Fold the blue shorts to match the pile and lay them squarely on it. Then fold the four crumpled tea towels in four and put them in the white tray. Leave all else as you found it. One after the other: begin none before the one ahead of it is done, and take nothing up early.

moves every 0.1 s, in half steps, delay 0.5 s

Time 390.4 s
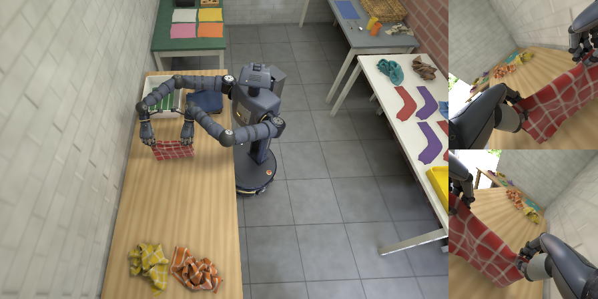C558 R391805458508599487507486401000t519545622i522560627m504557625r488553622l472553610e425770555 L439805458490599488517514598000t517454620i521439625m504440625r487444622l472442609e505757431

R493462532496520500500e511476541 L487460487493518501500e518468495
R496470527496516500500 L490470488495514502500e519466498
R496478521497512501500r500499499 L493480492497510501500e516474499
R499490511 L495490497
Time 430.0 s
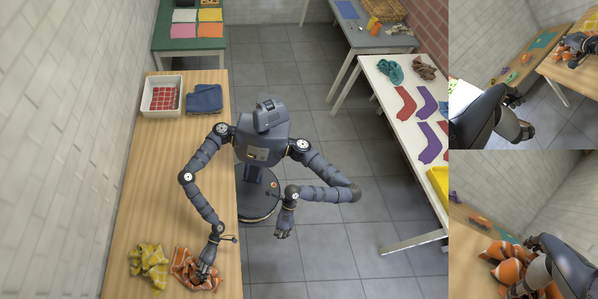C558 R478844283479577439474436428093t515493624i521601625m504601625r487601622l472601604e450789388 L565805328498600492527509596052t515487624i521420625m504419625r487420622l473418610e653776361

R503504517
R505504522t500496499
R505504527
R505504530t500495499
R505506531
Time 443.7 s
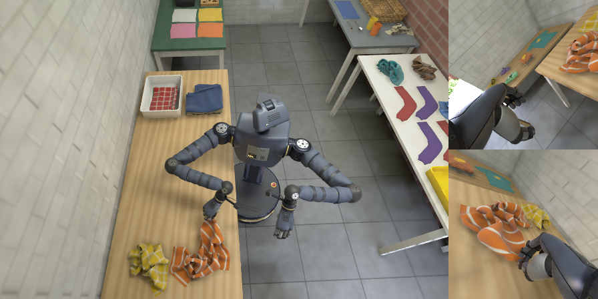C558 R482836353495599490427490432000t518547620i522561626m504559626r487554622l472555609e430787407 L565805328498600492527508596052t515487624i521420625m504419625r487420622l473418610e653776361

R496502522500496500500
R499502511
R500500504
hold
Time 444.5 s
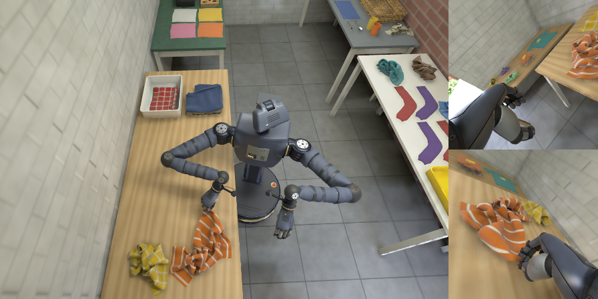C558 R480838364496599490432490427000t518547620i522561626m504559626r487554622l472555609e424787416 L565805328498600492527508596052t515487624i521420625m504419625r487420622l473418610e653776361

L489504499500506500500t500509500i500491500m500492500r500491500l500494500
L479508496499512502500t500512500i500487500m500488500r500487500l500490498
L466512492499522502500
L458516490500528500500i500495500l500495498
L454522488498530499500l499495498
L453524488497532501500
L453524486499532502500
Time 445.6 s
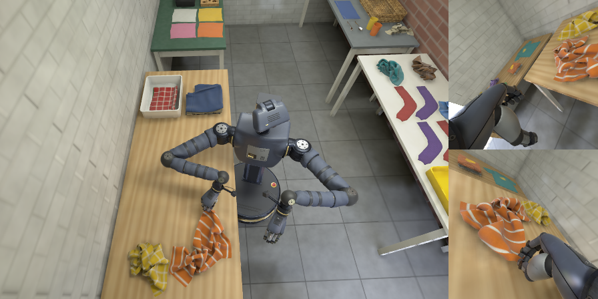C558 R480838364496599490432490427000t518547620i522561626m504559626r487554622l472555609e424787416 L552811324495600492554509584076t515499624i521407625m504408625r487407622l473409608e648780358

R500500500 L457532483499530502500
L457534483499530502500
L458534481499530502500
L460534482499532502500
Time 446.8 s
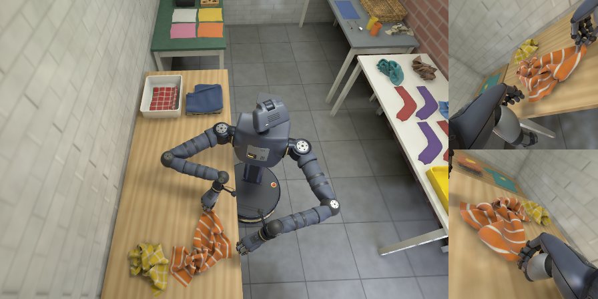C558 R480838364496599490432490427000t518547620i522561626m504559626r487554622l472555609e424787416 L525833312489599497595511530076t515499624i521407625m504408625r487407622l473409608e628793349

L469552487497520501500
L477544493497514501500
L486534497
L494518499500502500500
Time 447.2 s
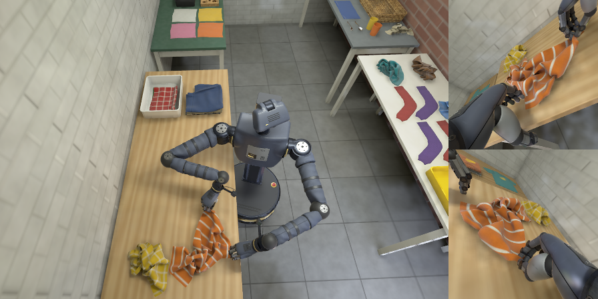C558 R480838364495599490432490427000t518547620i522561626m504559626r487554622l472555609e424787416 L518842307486599499598514512076t515499624i521407625m504408625r487407622l473409608e616801348

hold
hold
hold
hold
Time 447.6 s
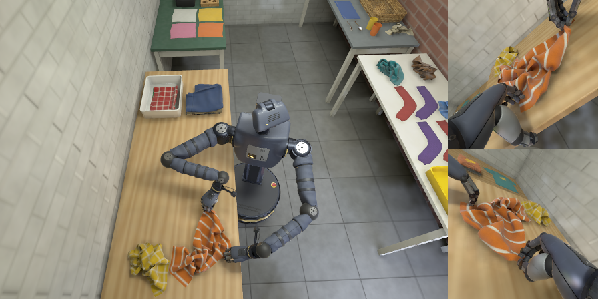C558 R480838364496599490432490427000t518547620i522561626m504559626r487554622l472555609e424787416 L512852305486599500599514501076t515499624i521407625m504408625r487407622l473409608e608806348

hold
L501498498
Le503494499
hold
L502500501
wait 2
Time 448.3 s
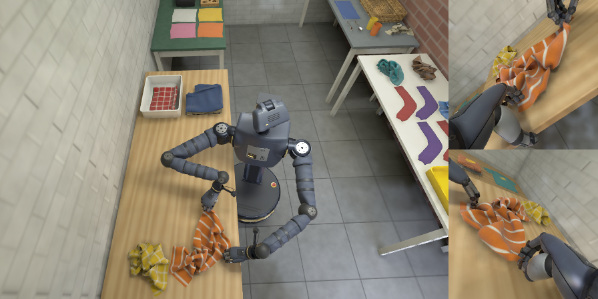C558 R480838364496599490432490427000t518547620i522561626m504559626r487554622l472555609e424787416 L512853305486599500599514501076t515499624i521407625m504408625r487407622l473409608e607807348

L500500500
hold
hold
hold
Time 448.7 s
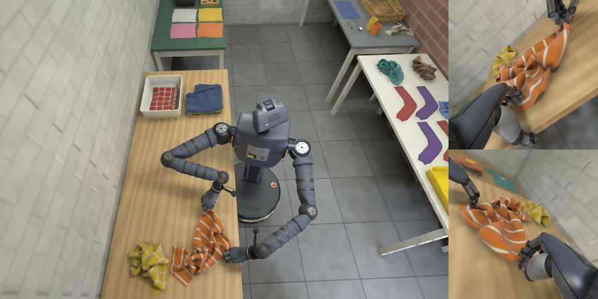C558 R480838364496599490432490427000t518547620i522561626m504559626r487554622l472555609e424787416 L512852305486599500599514501076t515499624i521407625m504408625r487407622l473409608e607806348

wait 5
L500502500
L500504500
L500506500
hold
hold
hold
L504502500500500504500
L513506502500500509500
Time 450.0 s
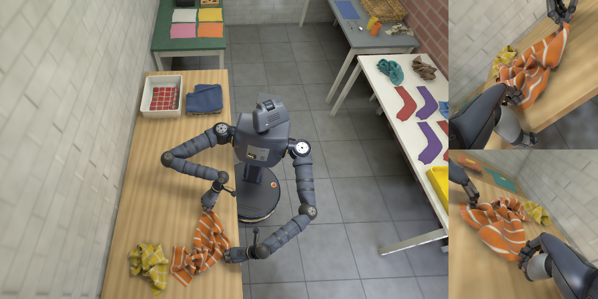C558 R480838364496599490432490427000t518547620i522561626m504559626r487554622l472555609e424787416 L512853305486599500599514501076t515499624i521407625m504408625r487407622l473409608e607806348

L520508501500500513500
L521506499498500517500
L520508501500500518500m500500501
L520508501501500516500
L520508501501500516500
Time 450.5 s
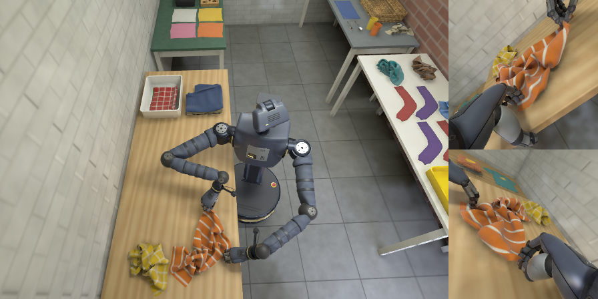C558 R480838364496599490432490427000t518547620i522561626m504559626r487554622l472555609e424787416 L513854305483599500599517501077t515499624i521407625m504407625r487407622l473409608e609808349

L520508501501500516500m500501500
L518510500501500516500
L518510500500500518500
L517510502500500518500
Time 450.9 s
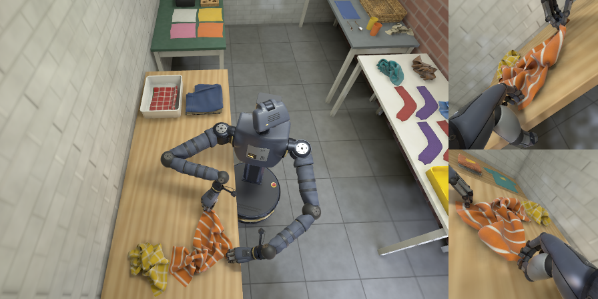C558 R480838364496599490432490427000t518547620i522561626m504559626r487554622l472555609e424787416 L517855305471596500596529501077t515499624i521407625m504406626r487407622l473409608e616814351

L517510502499500515500
L518510500499500515500
L518510500501500516500m500502499
L517512502501500516500
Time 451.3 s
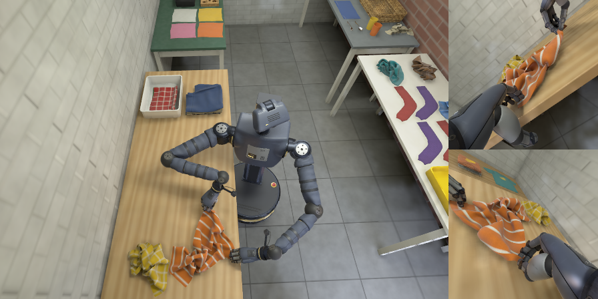C558 R480838364496599490432490427000t518547620i522561626m504559626r487554622l472555609e424787416 L520857305461592500592539501077t515499624i521407625m504407626r487407622l473409608e621820355

L517512502501500516500
L515512501501500516500i500502501
L515512501501502516500
L512512499500502513500i500503501m501501501
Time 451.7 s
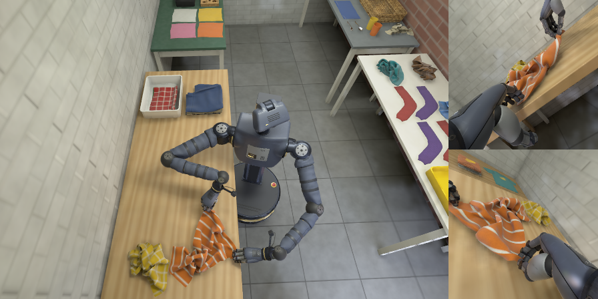C558 R480838364496599490432490427000t518547620i522561626m504559626r487554622l472555609e424787416 L524858305448585499585552500077t515499624i521406625m504407625r487407622l473409608e624826359

L504510500
Li500505500
hold
Li500506500m500503500
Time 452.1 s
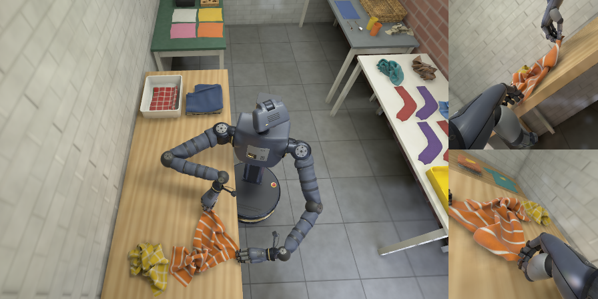C558 R480838364496599490432490427000t518547620i522561626m504559626r487554622l472555609e424787416 L527860306439579499579561501078t515499624i521405625m504407624r487407622l473409608e625832363

hold
Li499506501m499503501
hold
Li500506501
Li500506501
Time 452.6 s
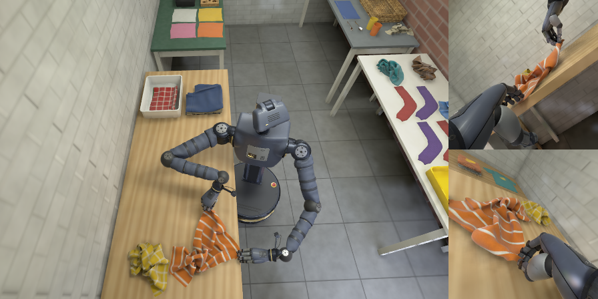C558 R480838364496599490432490427000t518547620i522561626m504559626r487554622l472555609e424787416 L527860306435576499576565500077t515499624i521406625m504407626r487407622l473408608e624833364

hold
Lm500503500
Li500506500
Li500507500
hold
Lm500502500
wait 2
Li500506501
Lt500498500i500504501m500501500r500506500l500503501
L500506500t501492501i500506501m500502500r500507500
L498504499t500495500i500501500m500505500r500504500l499501500
L497502501t500492500i500506500m500503500r500502500l499499500
L497502501t500501500i500501500m500502500r500501500
L497500501t500499500i500505500m500505500r500502500l499499499
L497500501t500498500i500506500r500504500l500502500
L497498501t500497500m500505500l500503500
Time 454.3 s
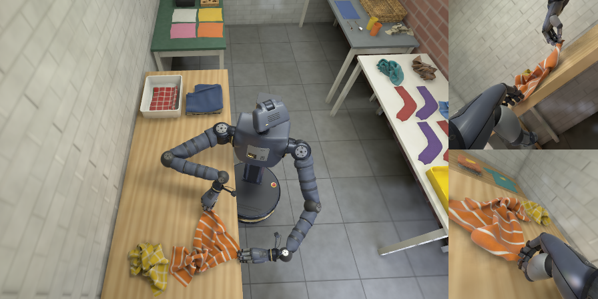C558 R480838364496599490432490427000t518547620i522561626m504559626r487554622l472555609e424787416 L527860306435576499576565500071t515494625i521407625m504408625r487413622l473413610e624833364

L497498501t500497500i500506500m500505500r500505500l500505500
L498498499t500497500i500506500m500505500
L498498499t500497500i500506500m500510500r500505500l500504500
L498498499t500497500i500506500m500505500l500503500
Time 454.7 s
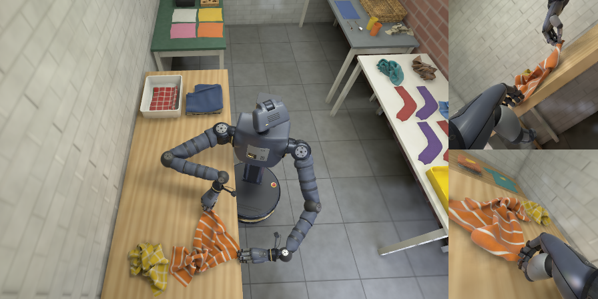C558 R480838364496599490432490427000t518547620i522561626m504559626r487554622l472555609e424787416 L527859306435576500576565500067t515492625i521410625m504411625r487414622l472413609e624833364

L497498501t500497500i500507501m500506500r500505500l500504500
L497500501t500497500m500505500l500504500
L498498499t500496500i500511500m500510500r500505500l500504500
L497498501t500496500m500505500l500504500
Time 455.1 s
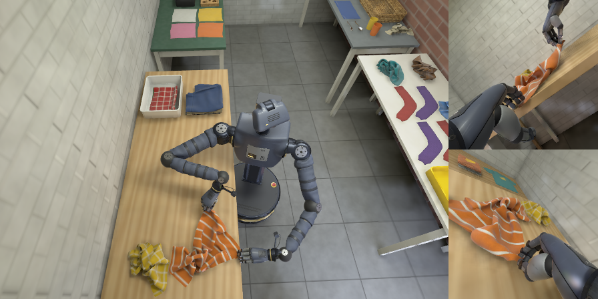C558 R480838364496599490432490427000t518547620i522561626m504559626r487554622l472555609e424787416 L526859306435576500576565500059t515488625i521414625m504415625r487419622l473418609e624833364

L497498501t500496500i500511500m500506500r500505500l500504500
L498500499t500496500i500506500m500506500l500504500
L498500499t500495500i500501500r500505500l500504500
L497500501t500495499i500500499m500506499l500504500
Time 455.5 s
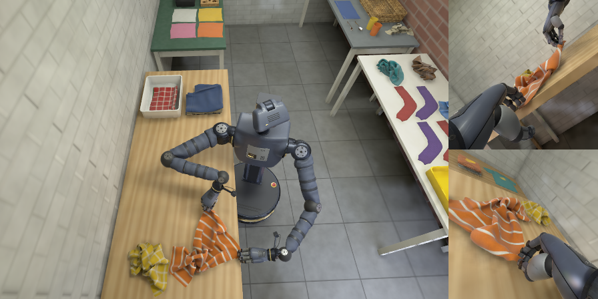C558 R480838364496599490432490427000t518547620i522561626m504559626r487554622l472555609e424787416 L526858306435576500576565500052t515485625i521419626m504419626r488424622l473422609e624832364

L497500501t500495500m500507499r500505500l500505500
L497500501t500495500m500507499
L497498501m500502499r500505500l500505500
L496498500t500495500
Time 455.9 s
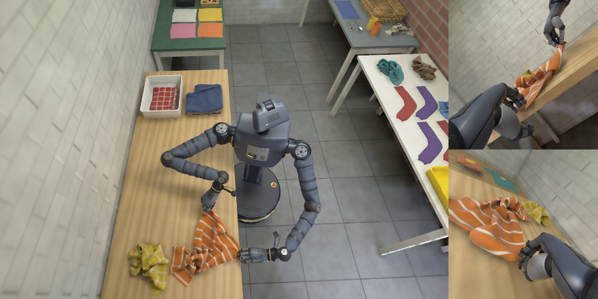C558 R480838364496599490432490427000t518547620i522561626m504559626r487554622l472555609e424787416 L525857306435576500576565500040t515481625i521425626m504425626r488429622l473427609e624832363

L496498500t500495500r500505500l500505500
L496496500t500495500
L496494500t500496500r500501500l500505500
L494494499t500495500r500499499
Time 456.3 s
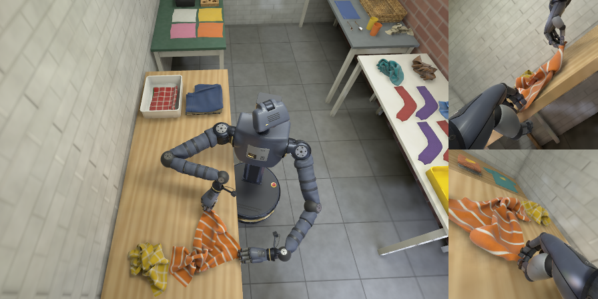C558 R480838364496599490432490427000t518547620i522561626m504559626r487554622l472555609e424787416 L525856306435576500576565500033t515475625i521425625m504428626r488434622l472432609e624832363

L494494499t500495500l500506500
L496496500t499495500r500499500l500506500
L497496501t499495500l500506500
L497498501t500495500l500506500
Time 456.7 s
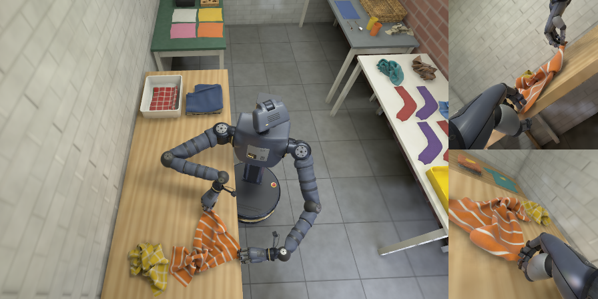C558 R480838364496599490432490427000t518547620i522561626m504559626r487554622l472555609e424787416 L524856306436577500577564500027t515469625i521425625m504429625r488439622l472438609e624831363

Lt500495500l500506500
Lt500495500
Lt500494500
hold
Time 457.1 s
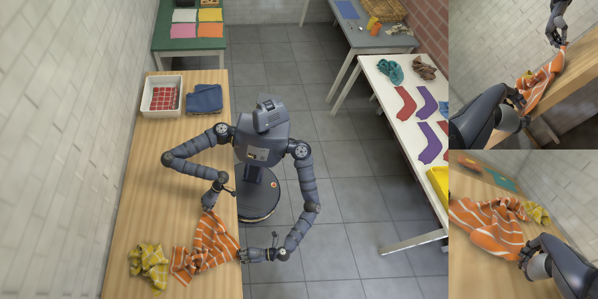C558 R480838364496599490432490427000t518547620i522561626m504559626r487554622l472555609e424787416 L523855306436577500577564500021t515463625i521425625m504429625r487437622l472445610e623831362

Lt500496499
Lt501495498i500504500m500502500r500495500l499488501
Lt501492497i500506499m500504499r500497500l500481500
Lm500504500l501483499
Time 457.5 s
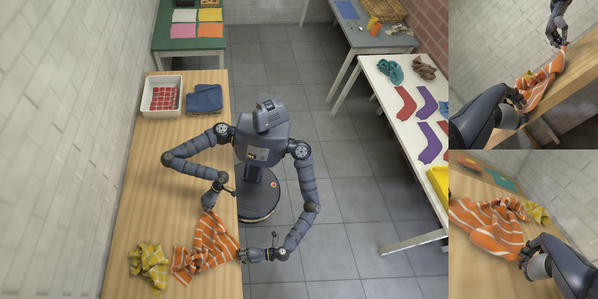C558 R480838364496599490432490427000t518547620i522561626m504559626r487554622l472555609e424787416 L523855306436577500577564500016t515458625i521425625m504429625r488438622l472451610e623831362

Lr500501500
Li500501500
Lt500497499i500501500
Lt500496499i500502500
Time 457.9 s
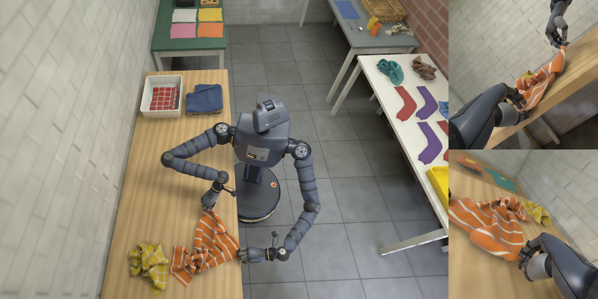C558 R480838364496599490432490427000t518547620i522561626m504559626r487554622l472555609e424787416 L523855306436577500577564500010t515453624i521427625m504430625r487435622l471446610e623831362

Lt500495498i500503500m500501499
Li500502500
L497498501t500499500i500501500m500500499
L497496501
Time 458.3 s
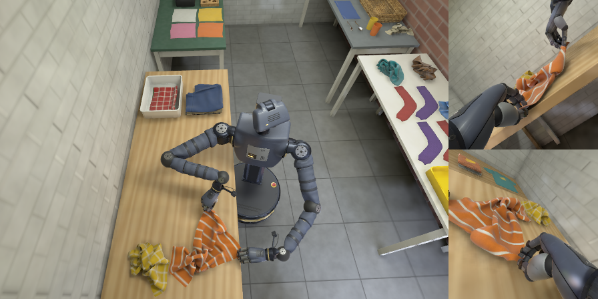C558 R480838364496599490432490427000t518547620i522561626m504559626r487554622l472555609e424787416 L523855306436576500576564500001t516448623i521431625m504433625r488435622l473432609e623831362

L497496501m500500501
Lt500497499i500502500m500502501r500501500l500502500
L498498499
Lt500496499l500502500
Li500502500m500502500r500501500l500502500
Lt500495498
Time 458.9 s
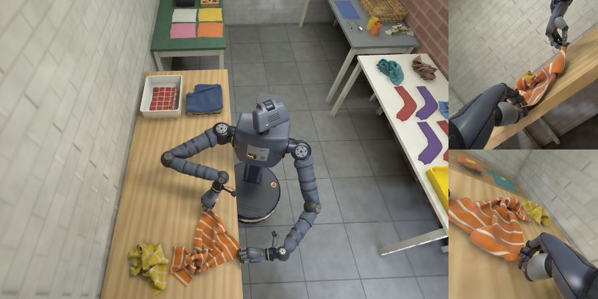C558 R480838364496599490432490427000t518547620i522561626m504559626r487554622l472555609e424787416 L523854306436577500577564500002t515450623i521432625m504433625r488436622l473433609e623831362

Lm500502499
Lr500501500
hold
hold
Lr500501500
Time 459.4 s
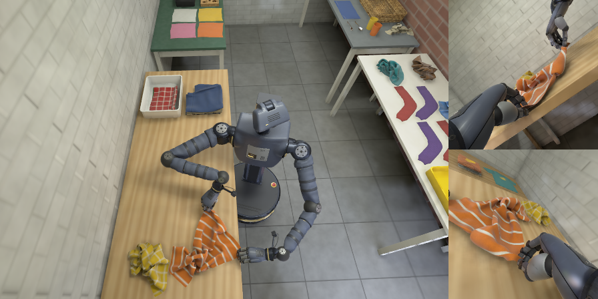C558 R480838364496599490432490427000t518547620i522561626m504559626r487554622l472555609e424787416 L523854306436577500577564500001t515450624i521433625m504434625r488437622l473435609e623831362

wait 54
L497496501
L496494500
L493494501
L493496501t500494498i500502499
Lt501493498i500503499m500502500
Lt501492497i500504499
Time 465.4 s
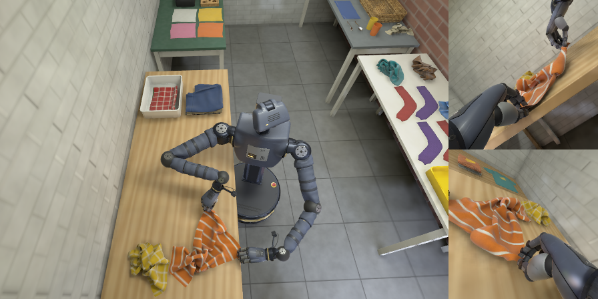C558 R480838364496599490432490427000t518547620i522561626m504559626r487554622l472555609e424787416 L523854306436577500577564500001t515450624i521433625m504435625r488438622l473435609e623831362

L500500500t501491496m500503499
Lt501490496i500505499
Lt501489496i500506499m500504499r500501500
Lt501488495
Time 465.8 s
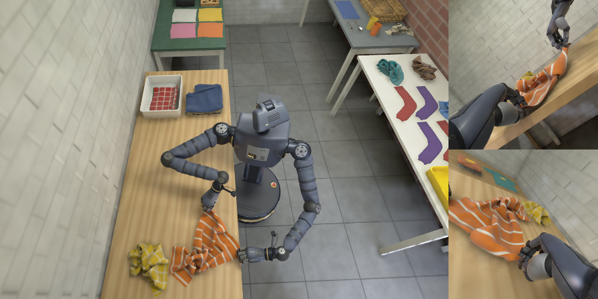C558 R480838364496599490432490427000t518547620i522561626m504559626r487554622l472555609e424787416 L521853306436577500577564500001t515449623i521433625m504435625r488438622l473435609e622830362

Lt501487494i499507498
Lt501486494m500505498
Lt502485493i500508498r500499500
Lt502484493i500508498
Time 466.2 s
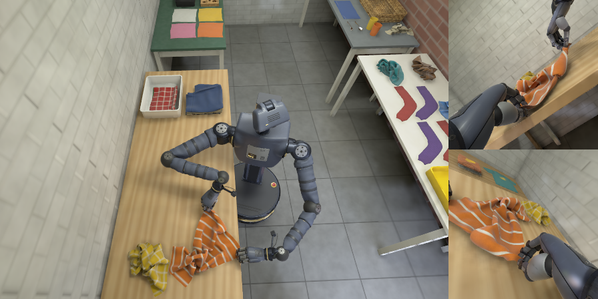C558 R480838364496599490432490427000t518547620i522561626m504559626r487554622l472555609e424787416 L521853306436577500577564500000t515449623i521433625m504435625r488438622l473435609e622830362

Lt502483492i500509498m501505498
Lt502482491i500510497m501506498r500501499
Lt502481491
Lt502480490i500511497r500502499
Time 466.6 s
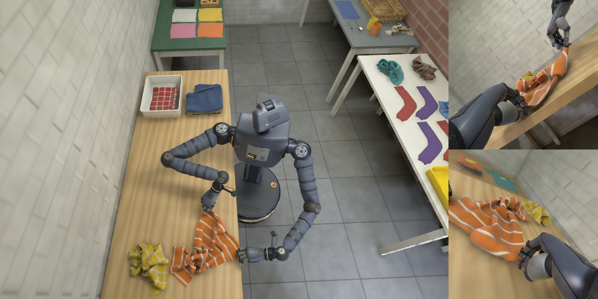C558 R480838364496599490432490427000t518547620i522561626m504559626r487554622l472555609e424787416 L521853306436577500577564500000t515448623i521433625m504434625r488439621l473435609e622830362

Lt502479490i499512497
Lt503478489m500507498
Lt503477488i499513496r500501500
Lt503476487m500508497
Lt503475487i500514496
Lt504474486i500515496r500499500
hold
R500498500 L498494499501498498500
R499496497496500503500 L497482496501496494500r500501500
R498490495495502506500 L496466494502494487500
R499482493494502508500 L496448489501490480500e519444471
R498474490493502510500 L497438487502488479500r500499500e518428464
R499470488492502512500 L497432487503488477500
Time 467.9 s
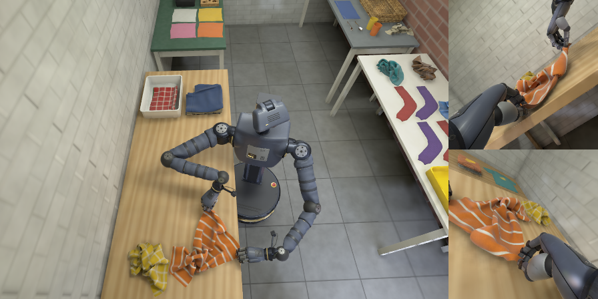C558 R480837364495599490432490427000t518547620i522561626m504559626r487554622l472555609e424787416 L521852305436577500577564501000t516447623i521432625m504435625r488440621l473435609e623830362

R499468488492502512500e512468479 L496432487503488477500e502454483
R499464488490502511500e513452482 L496432485501488476500r500501500e494426472
R499462488491502509500e514446485 L496434487503488477500e493408470
R501458489493502510500e513446487 L499428484502486479500
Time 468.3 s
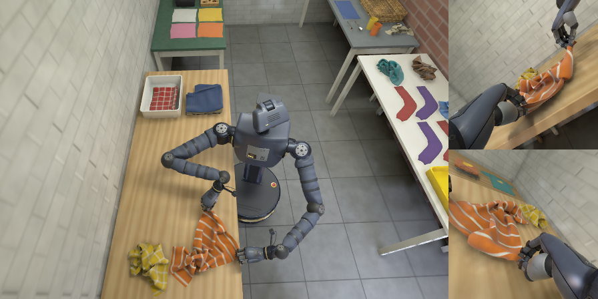C558 R479834362490598486432483428000t518547620i522561626m504559626r487554622l472555609e425786414 L521843303446584497584554506000t516447623i521432625m504435625r488441621l473435609e626819356

R500456487496502509500e517444488 L500432487502486483500r500499500
R501448485495500506500e517434497 L502430483501486494500
R500442482496500504500e514422507 L504432482499484502500
R500436482496500504500e518418513 L507432481497484505500r500501500
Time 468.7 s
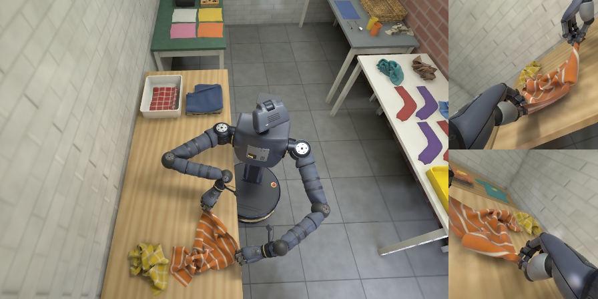C558 R479826359482596479433473431000t518547620i522561626m504559626r487554622l472555609e428777410 L521828300462592494591539515000t516448623i521432625m504435625r488441621l473435609e625803350

R500432482496500504500e520418519 L509432482497486505500
R501432485496498503500e516434521 L508434484497486505500
R501430485496498503500e511454519 L508436484497484505500r500499500
R500430487496498504500e512454521 L509436487497486505500
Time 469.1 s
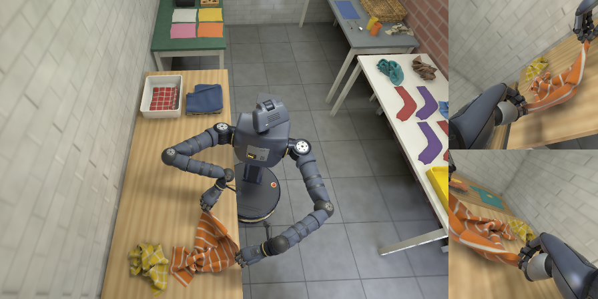C558 R479816356477594476434467433000t518547620i522561626m504559626r487554622l472555609e431763409 L521814297469595491591533526000t515448623i521432625m504435625r488440621l473435609e624792348

R500428487496500504500e517448524 L510436489497486505500
R501428489496500504500e513456524 L511434492499484506500r500501500
R501428494e510468521 L513432497498486504500
R502430496496498503500e505474521 L513430500498488504500
